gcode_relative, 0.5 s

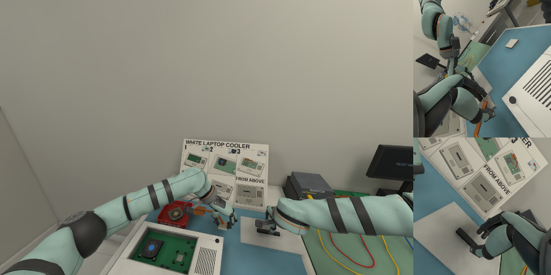R 560 -186 48, 1 0 -100, 99 -14 1, 24, tips 13 21 104, 18 58 105, 3 57 105. L 538 -18 75, 7 -3 -100, 13 99 -2, 25, tips 12 -18 104, 18 -55 105, 4 -56 105. Base. Camera 169 6 541, 93 8 -35, 8 -100 -1

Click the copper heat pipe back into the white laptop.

T1 G91 G1 X-0.1 Y0.8 Z0.2 A0.0 B0.0 C0.0 S23.5
T2 G91 G1 X-56.3 Y94.6 Z4.4 A0.0 B-0.4 C0.2 S9.8
